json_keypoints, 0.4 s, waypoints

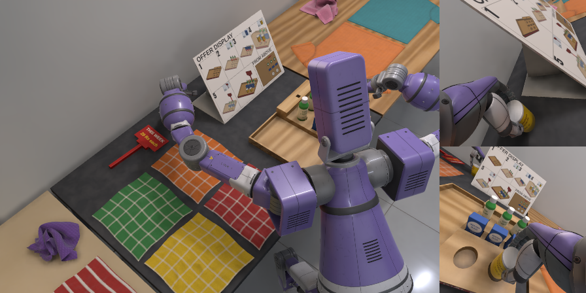R 448 -267 111, 0 0 -100, 92 39 0, 43, tips 16 15 125, 24 73 126, 7 73 125, -10 42 56. L 712 352 69, 0 0 -100, -94 33 0, 43, tips 15 -15 125, 25 -74 126, 7 -74 125, -10 -43 56. Base. Camera -501 544 1256, 62 -17 -77, -31 -95 -3
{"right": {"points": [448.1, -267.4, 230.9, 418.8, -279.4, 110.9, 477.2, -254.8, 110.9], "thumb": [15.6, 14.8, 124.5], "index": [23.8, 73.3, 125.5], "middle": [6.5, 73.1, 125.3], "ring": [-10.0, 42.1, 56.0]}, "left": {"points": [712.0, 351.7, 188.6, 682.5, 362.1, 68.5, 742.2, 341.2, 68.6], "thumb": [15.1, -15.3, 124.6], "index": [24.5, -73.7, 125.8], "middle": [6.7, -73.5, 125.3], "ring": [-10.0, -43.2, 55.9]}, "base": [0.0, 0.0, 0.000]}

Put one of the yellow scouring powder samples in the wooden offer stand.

{"right": {"points": [448.0, -267.3, 226.9, 425.4, -276.5, 106.9, 470.7, -257.6, 106.9], "thumb": [16.3, 29.4, 122.6], "index": [23.0, 66.7, 124.5], "middle": [6.4, 65.4, 123.3], "ring": [-10.0, 42.1, 55.9]}, "left": {"points": [712.4, 350.9, 189.2, 689.3, 359.8, 69.2, 735.4, 343.2, 69.1], "thumb": [15.9, -30.3, 122.6], "index": [22.7, -66.6, 124.7], "middle": [6.5, -66.0, 123.4], "ring": [-10.0, -42.3, 55.8]}, "base": [-0.7, -0.1, 0.000]}
